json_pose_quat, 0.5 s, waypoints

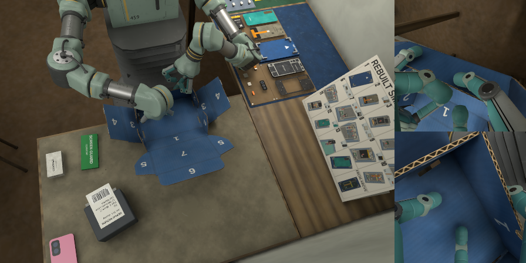R 465 -53 873, -39 -1 -92, -48 85 19, 67, tips 0 -35 145, 45 27 146, -31 20 145. L 412 45 914, 16 -44 -88, -58 68 -45, 10, tips 0 -1 146, 16 -9 108, -16 -9 108. Base. Camera 963 -96 1769, -38 18 -91, 28 96 7
{"right": {"position": [0.465, -0.053, 0.873], "rotation": [0.193, 0.266, -0.943, -0.047], "gripper": 0.067, "thumb": [0.000, -0.035, 0.145], "index": [0.045, 0.027, 0.146], "middle": [-0.031, 0.020, 0.145]}, "left": {"position": [0.412, 0.045, 0.914], "rotation": [0.004, -0.315, 0.917, -0.243], "gripper": 0.010, "thumb": [0.000, -0.001, 0.146], "index": [0.016, -0.009, 0.108], "middle": [-0.016, -0.009, 0.108]}, "base": [0.000, 0.000, 0.000]}

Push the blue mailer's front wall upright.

{"right": {"position": [0.463, -0.054, 0.864], "rotation": [0.200, 0.268, -0.941, -0.049], "gripper": 0.069, "thumb": [0.000, -0.037, 0.147], "index": [0.047, 0.027, 0.146], "middle": [-0.032, 0.019, 0.146]}, "left": {"position": [0.395, 0.053, 0.923], "rotation": [0.000, -0.299, 0.925, -0.234], "thumb": [0.000, -0.001, 0.147], "middle": [-0.017, -0.010, 0.109]}}
